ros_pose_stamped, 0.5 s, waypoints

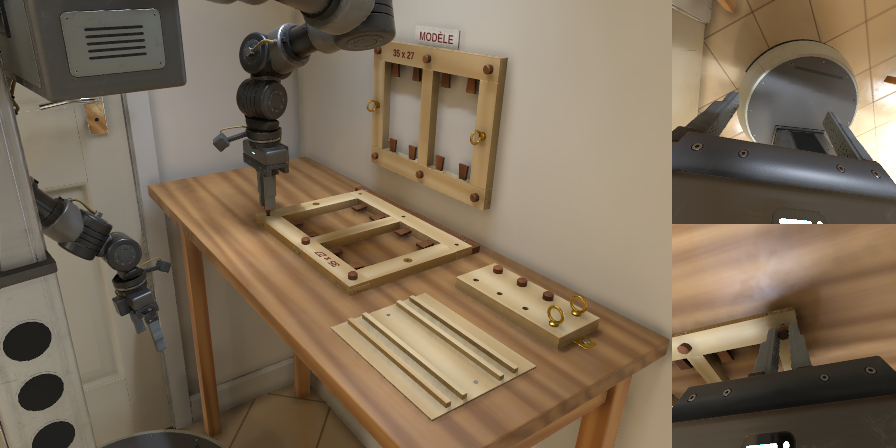R 368 21 848, 0 0 -100, 12 99 0, 14. L 139 172 540, 11 -15 -98, 0 -99 15, 110. Base. Camera -198 -891 1270, 58 71 -41, 77 -63 0
right_pose: {position: {x: 0.3685, y: 0.0209, z: 0.8482}, orientation: {x: -0.060, y: -0.998, z: 0.000, w: 0.001}}
right_gripper: {position: 0.0144}
left_pose: {position: {x: 0.1394, y: 0.1722, z: 0.5403}, orientation: {x: 0.996, y: 0.003, z: 0.054, w: 0.073}}
left_gripper: {position: 0.1100}
base: {forward: 0.0000, left: 0.0000, turn_left: 0.000}

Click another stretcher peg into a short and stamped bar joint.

right_pose: {position: {x: 0.3688, y: 0.0211, z: 0.8334}, orientation: {x: -0.060, y: -0.998, z: 0.000, w: 0.001}}
right_gripper: {position: 0.0000}
left_pose: {position: {x: 0.1394, y: 0.1721, z: 0.5403}, orientation: {x: 0.996, y: 0.003, z: 0.054, w: 0.073}}
base: {forward: -0.0001, left: 0.0000, turn_left: 0.000}
